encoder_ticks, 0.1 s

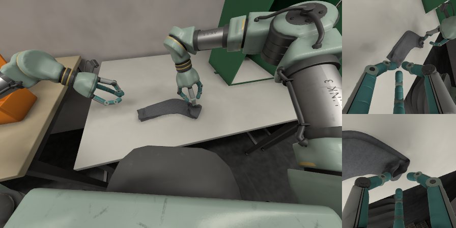R joints 110 8 -112 84 -107 119 -38, 479 -76 900, -15 -34 -93, -36 -85 37, 41, tips 0 -29 147, 25 14 147, -25 14 147. L joints 75 75 -66 116 -81 70 -58, 446 243 939, 22 -71 -67, 19 -64 74, 13, tips 0 15 145, 12 -7 145, -13 -8 145. Torso joints 247. Base. Head 3 52. Camera 100 6 1275, 61 3 -79, 5 -100 0
3296,2141,779,3007,827,3398,1619,41,0,-29,147,25,14,147,-25,14,147,2898,2899,1296,3364,1122,2848,1391,13,0,15,145,12,-7,145,-13,-8,145,247,0,0,2048,2081,2640

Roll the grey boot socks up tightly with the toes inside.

3273,2260,875,3130,804,3322,1704,40,0,-28,147,24,14,147,-25,15,146,2899,2899,1296,3364,1122,2850,1390,21,0,18,147,16,-9,147,-16,-9,147,246,0,0,2048,2081,2639
